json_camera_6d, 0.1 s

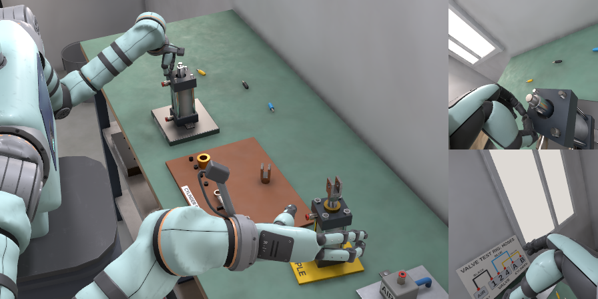R 128 95 798, 57 -16 81, 80 32 -50, 81, tips 13 -10 103, 18 89 104, 3 90 105. L -149 -212 1718, 3 78 62, -18 61 -77, 4, tips 16 -27 91, 15 -49 93, 6 -37 60. Base. Camera 1066, -3 -78 -62
{"right": {"position": [0.128, 0.095, 0.798], "rotation": [0.176, -0.933, -0.315, 0.802, 0.321, -0.503], "gripper": 0.081, "thumb": [0.013, -0.010, 0.103], "index": [0.018, 0.089, 0.104], "middle": [0.003, 0.090, 0.105]}, "left": {"position": [-0.149, -0.212, 1.718], "rotation": [0.983, 0.095, -0.159, -0.184, 0.615, -0.767], "gripper": 0.004, "thumb": [0.016, -0.027, 0.091], "index": [0.015, -0.049, 0.093], "middle": [0.006, -0.037, 0.060]}, "base": [0.000, 0.000, 0.000]}

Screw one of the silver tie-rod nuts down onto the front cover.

{"right": {"position": [0.128, 0.095, 0.799], "rotation": [0.176, -0.933, -0.314, 0.802, 0.321, -0.503], "gripper": 0.081, "thumb": [0.013, -0.010, 0.103], "index": [0.018, 0.089, 0.104], "middle": [0.003, 0.090, 0.105]}, "left": {"position": [-0.150, -0.211, 1.719], "rotation": [0.983, 0.095, -0.159, -0.184, 0.614, -0.767], "gripper": 0.000, "thumb": [0.014, -0.035, 0.087], "index": [0.016, -0.041, 0.089], "middle": [0.006, -0.037, 0.060]}, "base": [0.000, 0.000, 0.000]}
